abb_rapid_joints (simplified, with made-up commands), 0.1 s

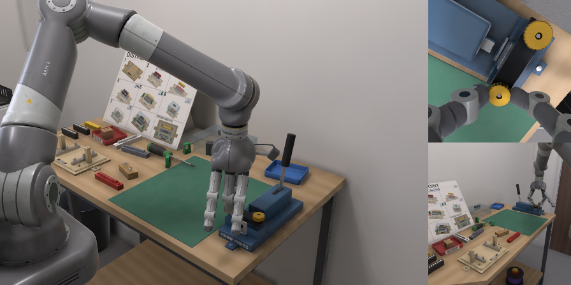R joints -43 43 -82 118 27 76 67, 479 -158 83, 0 0 -100, -87 -49 0, 19, tips 0 -23 175, 30 117 164, 0 20 176, -30 117 164. Torso joints 663. Camera -176 -710 637, 66 62 -42, 68 -73 0
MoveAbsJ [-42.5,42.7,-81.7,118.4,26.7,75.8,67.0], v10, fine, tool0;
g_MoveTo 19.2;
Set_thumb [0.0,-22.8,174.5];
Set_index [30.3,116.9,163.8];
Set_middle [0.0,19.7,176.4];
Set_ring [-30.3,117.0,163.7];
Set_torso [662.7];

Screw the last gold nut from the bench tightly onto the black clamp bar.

MoveAbsJ [-43.2,46.2,-84.3,118.3,28.6,79.3,76.0], v150, fine, tool0;
g_MoveTo 4.6;
Set_thumb [0.0,14.1,154.6];
Set_index [30.3,110.1,168.5];
Set_middle [0.0,-31.9,142.0];
Set_ring [-30.3,109.8,168.9];
